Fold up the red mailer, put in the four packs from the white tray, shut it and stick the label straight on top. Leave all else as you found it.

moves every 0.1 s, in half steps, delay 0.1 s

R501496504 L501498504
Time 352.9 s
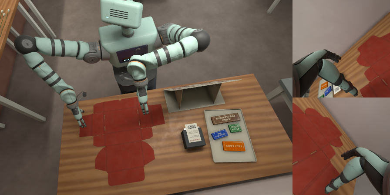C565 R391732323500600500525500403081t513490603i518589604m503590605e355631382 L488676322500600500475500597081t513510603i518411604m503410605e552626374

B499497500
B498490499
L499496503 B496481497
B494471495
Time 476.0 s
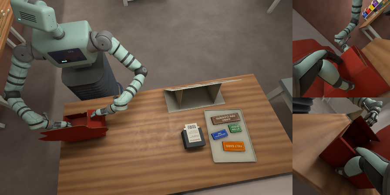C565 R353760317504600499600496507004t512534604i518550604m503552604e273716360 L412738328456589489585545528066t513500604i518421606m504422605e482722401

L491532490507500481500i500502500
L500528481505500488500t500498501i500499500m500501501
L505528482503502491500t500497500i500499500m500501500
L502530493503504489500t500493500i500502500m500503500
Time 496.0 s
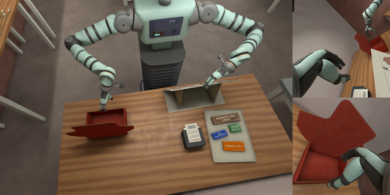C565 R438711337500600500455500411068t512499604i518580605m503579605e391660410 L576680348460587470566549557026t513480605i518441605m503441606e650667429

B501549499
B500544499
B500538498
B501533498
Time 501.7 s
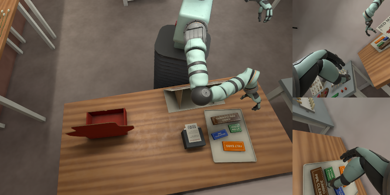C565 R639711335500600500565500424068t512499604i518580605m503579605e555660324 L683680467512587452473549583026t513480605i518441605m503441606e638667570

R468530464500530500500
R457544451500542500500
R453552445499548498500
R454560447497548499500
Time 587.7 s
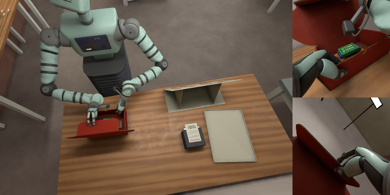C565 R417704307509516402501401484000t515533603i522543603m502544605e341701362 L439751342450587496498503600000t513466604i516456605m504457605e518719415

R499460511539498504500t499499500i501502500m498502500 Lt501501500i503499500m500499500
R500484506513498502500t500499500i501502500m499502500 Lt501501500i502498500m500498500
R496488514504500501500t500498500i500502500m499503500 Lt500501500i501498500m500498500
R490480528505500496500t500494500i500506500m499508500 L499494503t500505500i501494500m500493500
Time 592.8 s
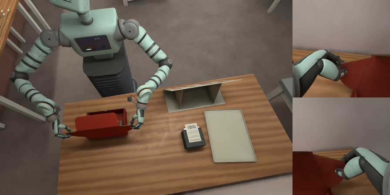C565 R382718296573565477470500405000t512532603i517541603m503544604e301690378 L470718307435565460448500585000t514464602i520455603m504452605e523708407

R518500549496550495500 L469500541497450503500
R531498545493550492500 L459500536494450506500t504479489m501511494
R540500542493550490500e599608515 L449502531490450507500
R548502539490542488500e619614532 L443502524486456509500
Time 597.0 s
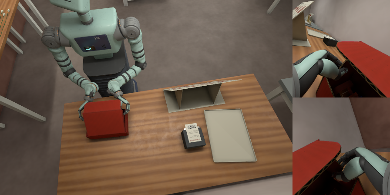C565 R393738325539533414409500459026t513519605i518558605m503558605e343741419 L452738333484533407401500517000t518463602i516453604m504454604e480741433

R498494513
R495492531
R495490556
R478482555501496504500t499495500i500506500m500506500
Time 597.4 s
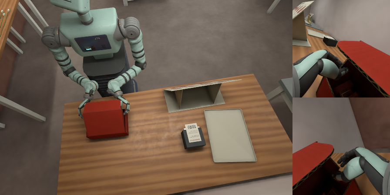C565 R393737330539533414409500459026t513519605i518558605m503558605e343741422 L452738333484533407401500517000t519464602i516454604m505454604e480741433

R446472534502490514500t499490500i500511500m500511500e455494550
R427458506505480528500t500485500i500515500m500515500e434486529
R428444485507468542500t500486500i500514500m500514500e404472480
R446426475507460550500e394460437
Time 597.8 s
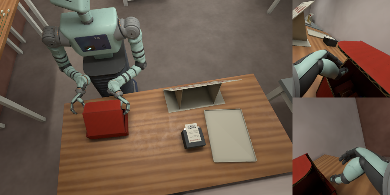C565 R381730336543542420415488448051t513508605i518571605m503571606e333739431 L452738333484533407401500517000t519464602i516454604m505454604e480740433

R467408477509458554500e412454413
R489414485506466546500e446460416
R506442494503478530500e477474440
R512464498504486518500
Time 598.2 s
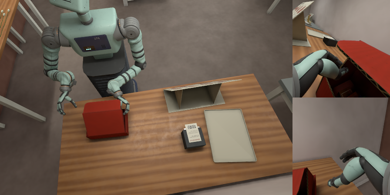C565 R375714332544562435441465427064t512501605i518577605m503577606e315730415 L452738333484533407401500517000t519464602i516454604m505454604e480741433

R512470498502488514500 Lt505476487i501514494
R512472498502490514500e522506476
R514470498502490514500e562532497
R520466496500486515500e648568531 Li498517492
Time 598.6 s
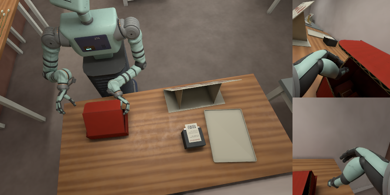C565 R377708331542569441453461421064t512501605i518578605m503577606e316729408 L452738333484533407401500517000t521464603i519453605m506454604e480741433

R527470500502484520500e694564537 Li497518491
R564474505506478534500e620514468
R605474509508468544500e536468396 Li499516492
R623482510508466546500e515450376
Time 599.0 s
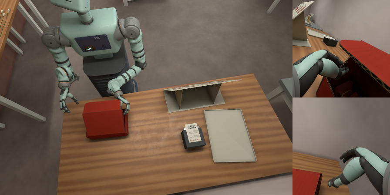C565 R389702331536579450474457414064t512501605i518578605m503578606e346738408 L452738333484533407401500517000t521464603i518454604m506454604e480741433

R626492513507468542500e525440381
R626502515506468540500e536438396
R624518515506470538500e538436415 Lt502484492i499511495m499506497
R610542516506476532500e526444435 Lt501496498i499503499m500501499
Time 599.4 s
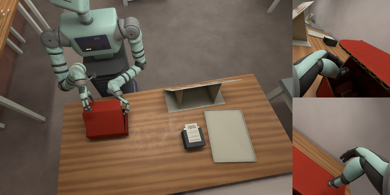C565 R416702334519590461510459409064t512501605i518578605m503578606e352726383 L452738333484533407401500517000t521464603i518454604m506455604e480741433

R581560516505482522500e516466464 Lt500501500i500499500m500499500
R540556513504490511500e498490488 Lt500501500i500499500m500498500
R511540507 L497496503t500501500i500498500m500498500
R499520503 L497494509t500502500i500498500m501497500
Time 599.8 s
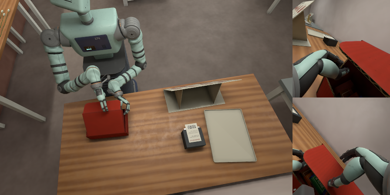C565 R430714336509593465526464410064t512501605i518578605m503578606e356719374 L452738333484533407401500517001t521466603i519452605m506453604e480741433

L497492524t498508501i500493500m500493501
Rt500500499 L494490548t495512501i500489500m499490501
L503488562502502499500t494511501i499489500m498492501
L535486552505510496500i499492499e535496556
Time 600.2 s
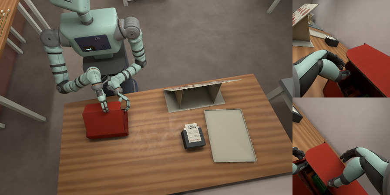C565 R430716336509593465526464410064t513501604i518578605m503578606e355719375 L452737340483533407402500518019t518475604i519442605m505444605e480741438

L566484530512520492500t497503500i499500500m499498500e561488554
L582482508522536485500t498502500i500503500m499499500e584478539
L578482494526546481500t498501500e607464514
L558482492520538483500e605458494
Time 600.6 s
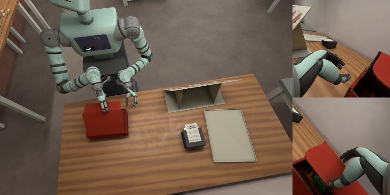C565 R430716337510593465526464410064t512501604i518578605m503578606e355719374 L466734345468546417408504538026t514480604i518440605m504441605e493738449

Rt501500501 L538486494513526489500e578462488
L518492498507512496500e540480494
hold
hold
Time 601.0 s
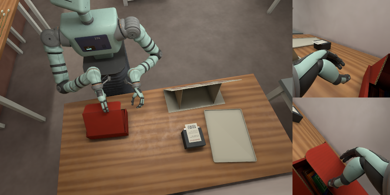C565 R430716336509593466526464410064t513501605i518578605m503578606e355719374 L473733344458555428416506553026t513480604i518441605m503441605e510731448

hold
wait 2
L499498503
R496498501
hold
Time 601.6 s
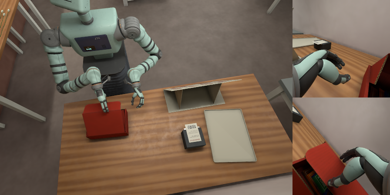C565 R430716337509593465526464410064t513501605i518578605m503578606e355719374 L473733344459555428415506553026t513480604i518441605m503441605e510731448

Rt499500499
L499498503
Lm500501500
L500494485505508496500t500494500i500505500m500505500
L504490459510520493500t500491500i500510500
L506486427519534486500t500496500m500505500e568446403
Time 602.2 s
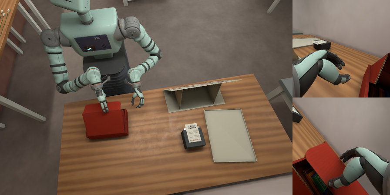C565 R430716337510593465526464410064t513501604i518578605m503578606e354719374 L473733343458557430417506555024t513479604i518442605m503443605e511730446

L510480398528548481500t500497500i500504500m500505500e583412365
Rt500500501 L501476384531554480500t500500499m500501500e564396350
L484476381531554478500t501491498i500505499m500502499e528398349
L457478390527550479500t500498500i500501500m500502500
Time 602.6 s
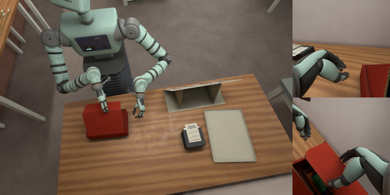C565 R430716336509593465526464410064t512501604i518578605m503578606e354719374 L473731323447574458440503580012t513473604i518450605m503448605e525714420

L433482400526546481500t500497499i500503499m500502499
L411486411524542484500t499504501i500498500m500500501
L398492423520536485500t500499500i500501500m500501500
Rt500499500 L400514437515530489500t501490497i499506498m500503499
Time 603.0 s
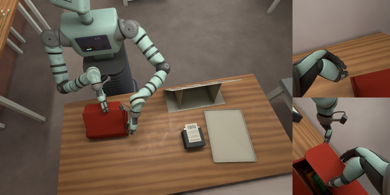C565 R430716336509593465526464410064t512501605i518578605m503578606e354719375 L460729301450586493471491595006t513470603i518452604m503450605e515699389

Rt500503500i500497500m500499499 L410540447513526489500t502482493i499511496m500506497
Rt500507500i499494500m500497499 L440566471508516491500t499504501i500497501m500499500
Rm500497500 L472588498503506495500t500505502i500497501m500499501
R503506497i500498500m500499500 L492578515t500507503i500496502m500497502
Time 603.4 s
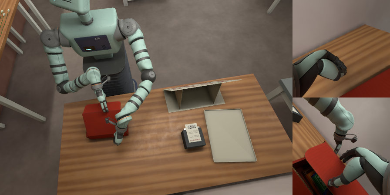C565 R430716336510593466525464410060t513503605i518575605m503576605e355719375 L443737290457589511488482598000t513464602i517455604m503453603e494695375

R505518488497502499500t500501500i500501500 L497548518m500499501
R503530482493502498500t500499500m500501500 L497522518
R500536481493500498500t500501500i500497500m500497500 L498508515
R500536479499500498500t501501500 L499500511
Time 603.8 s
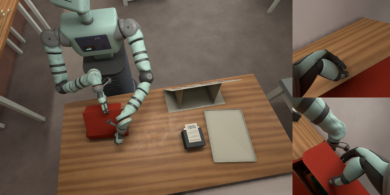C565 R431719334510592463524462411057t512506605i518575605m503575605e352719374 L441749293457590511489482598007t513470605i517451606m503451605e492701377

R502534479507500502500t500501500i500496500m500498500e491488490 L497496511
R503532476514500506500i500498500e500486487
R503532476521500506500e507488487
R500532487509500501500t499503500
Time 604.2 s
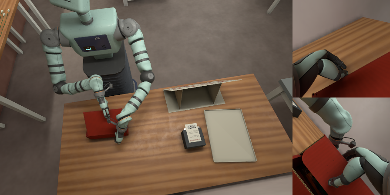C565 R431727329509594467525466409058t513502605i517573605m503573605e350717372 L441750295457590511489482598005t513468604i517451606m503451605e494702378

R497528503491500497500 Lt499504501
R496520508486500496500
R497510505 Lt499505501
hold
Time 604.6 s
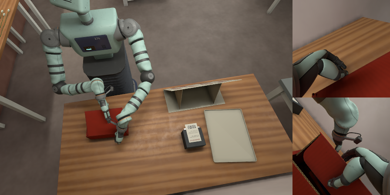C565 R431733328510593466524464410060t513501604i518574605m503573605e349718373 L441750295457590511489482598005t513468604i517451606m503451605e494702378

Lt499506501
hold
R497506505
R495514510503502501500t500504500 L499498504t499506500
R496518514512504505500t500502500i500499500m500499500
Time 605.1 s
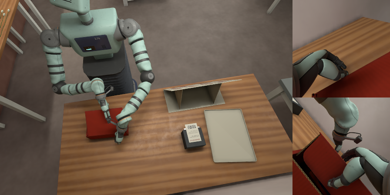C565 R431733329510593465524464410061t513501604i518574605m503574605e348718374 L441750295457590511489482598006t513469604i517451606m503451605e494702378

R497518516525502507500t500499500i499500500m500499500 Lt499506501
R499516517535500510500i500501500m499500500e521502502 Lt498506501
R499516517542500512500m500498500e531500499
R500518515539500511500t500499500i500501500m500499500e530502501
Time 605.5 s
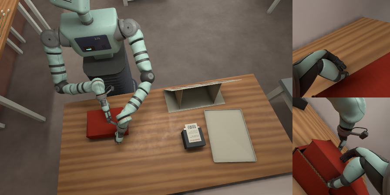C565 R430737332505598480524479405065t513499604i518575605m503577605e351720375 L441750295457590511489482598009t513472604i517451606m503451605e494702378

R502522512532500507500t500497500i500503500m501500500e524500503
R501516508518500505500t500494500i500509500m500506500 Lt500501500
R500506506507500502500t500497500i500507500m500507501 Lt500500501
Ri500507500m501506501 Lt501499500
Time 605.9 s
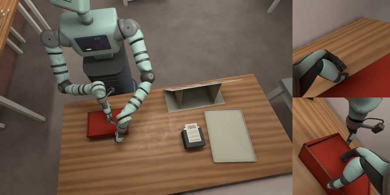C565 R430741335500600502525502403071t513496604i518578605m503580604e356720376 L441750295457590511489482598011t512474605i517451606m503451605e494702378

hold
Ri500500501m501505501 Lt501500500
R499498498m501505502 L499496498t501500500
R499486498m501506502e500488485 L500490494t501499500
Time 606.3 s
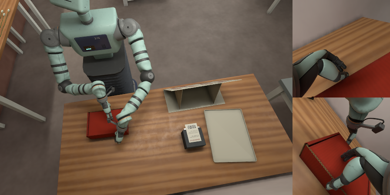C565 R430741335499600502525502403076t513495604i518585605m503582604e356720376 L441750295457590511489482598009t512472605i517451606m503451605e494702378

R497470497i500499500e498482482 L501460491498502501500t500498500
R492454496501498497500t499503501e500486485 L504420492496504499500t500499500i500499500m500499500
R489444487498494494500t499508500i500495499m500494499e490482482 L511392507489510497500t500506500i500493500m500493500
R485444471497490490500t500513500i500490500m500490499 L517382526484516497500t500512500i500488500m500488500
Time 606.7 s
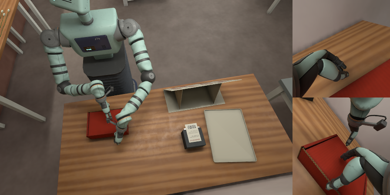C565 R430736334500600503525503403078t513495604i518583606m504588606e356718373 L442741293458590510490484598008t513471605i517451606m503451605e495698377

R484456455495486485500t500511500i500489500m500490500 L523386547478524496500t500514500i500486500m500487500
R485476440493482479500t500511500i500488500m500488500 L529396566471532494500m500490500
R487492431493480477500t500511500i500489500m500488500 L534408580467536494500
R488500428490478476500t500506500i500494500m500488500 L535416590464538492500
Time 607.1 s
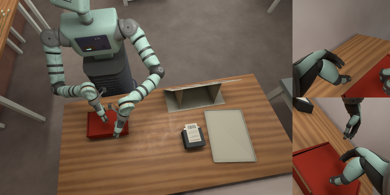C565 R427727324511599500535496406052t513509605i518571606m504575606e349713369 L447717302462592501507502600035t513484605i517437606m503437605e511692382

R488506430490478476500t500503500i500495500m500495500 L536420595462540493500
R487508433490480476500t500503500m500495500 L537420597462542493500t500501500
R488508437491482478500t500503499i500496499m500498499 L537420597464542492500
R490508442493484479500t500499500i500499500m500499500 L536422595464540492500
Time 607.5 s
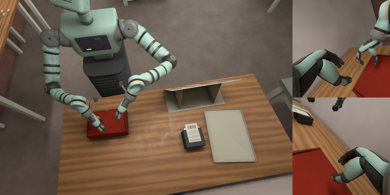C565 R425728308528596497548483414036t513515605i518563606m504565606e341711368 L456699321465592484536529589039t513486605i517435606m503435605e529688398

R492506454495486483500t500502500i500498500m500499500 L534428588467536494500
R493504464494490487500t501510498i500494499m500496499 L529436577469534495500
R495502477495494491500t500501500i500499500m499500500 L520452557478526496500e521490554
R495502485498496494500i500502500m500499500 L513470536487516498500
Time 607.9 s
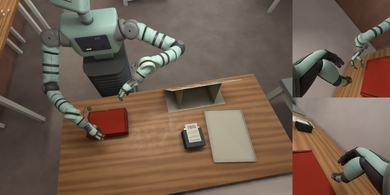C565 R424729297541591497555473421029t513519604i517559605m504562605e340709367 L464684340464588470560547565039t513487605i517435606m503435605e541681417

R496500493 L506484519493508498500
R497498499499500498500
hold
hold
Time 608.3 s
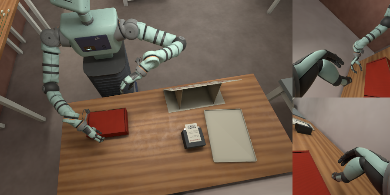C565 R424730295543590497555471422031t513518604i518561605m504561605e341708366 L466680344463587467565550558039t513487605i517435606m503435605e543680422

hold
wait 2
R497498505
hold
hold
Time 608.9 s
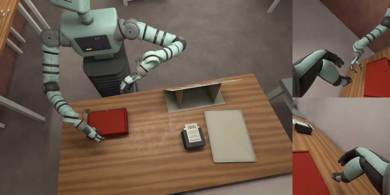C565 R424730295543590497555470422031t513518604i518561605m504561605e340709366 L466680344463587467565550558039t513487605i517435606m503435605e543680422

hold
R499496503e514512506
Re535532518
Re550540526
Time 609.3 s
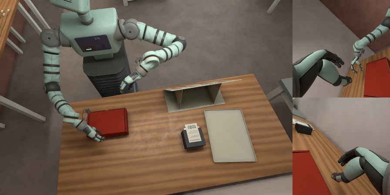C565 R424730295543590497555470422031t513518604i518561605m504561605e341710367 L466680344463587467565550558039t513487605i517435606m503435605e543680422

Re557538528
Re562532529
Re563524526
hold
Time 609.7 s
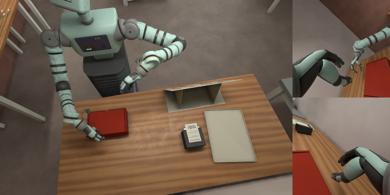C565 R424730295544590497555471422031t513518604i518561605m504561605e353718373 L466680344463587467565550558039t513487605i517435606m503435605e543680422

Re516504503
hold
hold
hold
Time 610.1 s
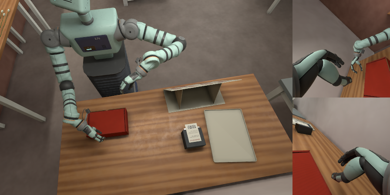C565 R424730295543590497555471422031t513518604i518561605m504561605e358720376 L466680344463587467565550558039t513487605i517435606m503435605e543680422

B500501500
B500506500
B500513500
B500522500
B500530500
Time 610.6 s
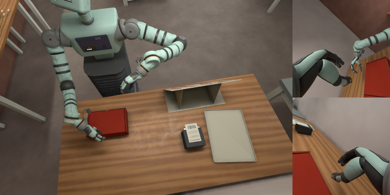C565 R425730295544590497555470422031t513518604i518561605m504561605e361720376 L467680345463587467565549558039t513487605i517435606m503435605e546680422

B500538500
B500545500
B500551500
B500556500
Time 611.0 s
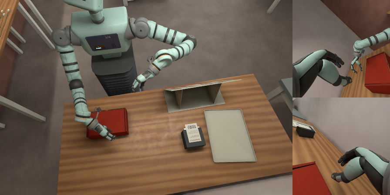C565 R442730297543590497555470422031t513518604i518561605m504561605e377720378 L484680346463587467565550558039t513487605i517435606m503435605e562680424

B500560499
B500564499
B499567500
B499569500
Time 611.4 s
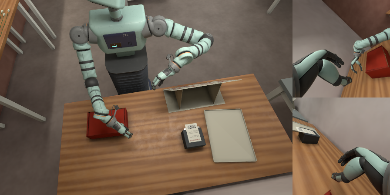C565 R468730300543590496555470422031t513518604i518561605m504561605e403720381 L510680349463587467565550558039t513487605i517435606m503435605e588680427

B500569500
B500568500
B500566500
B500564500
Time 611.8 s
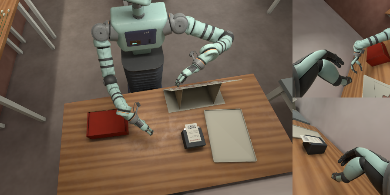C565 R499730304543590496555471422031t513518604i518561605m504561605e434720384 L542680353463587467565550558039t513487605i517435606m503435605e619680430

B500560500
B500555499
B500550499
B500543500
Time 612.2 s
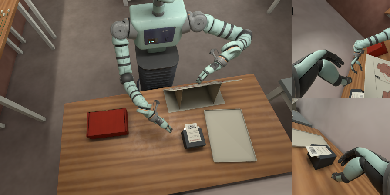C565 R526730307543590496555471422031t513518604i518561605m504561605e460720387 L568680356463587467565550557039t513487605i517435606m503435605e645680433

B500536500
B500529500
B499521500
B499513500
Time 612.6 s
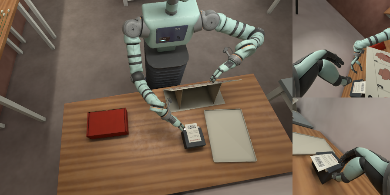C565 R543730309543590496555471422031t513518604i518561605m504561605e477720389 L585680358462587467565550557039t513487605i517435606m503435605e662680434

hold
hold
hold
hold
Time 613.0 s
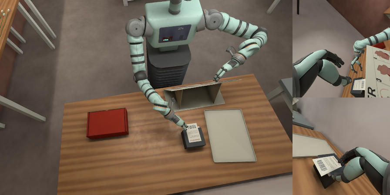C565 R546730309543590496555470422031t513518604i518561605m504561605e480720390 L588680358463587467565550557039t513487605i517435606m503435605e665680435

hold
hold
hold
hold
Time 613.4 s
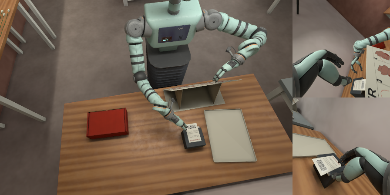C565 R546730309543590496555471422031t513518604i518561605m504561605e480720390 L588680358463587467565550557039t513487605i517435606m503435605e665680435

hold
hold
R500504506495500491500e488508508
R504514511490500480500e472518517
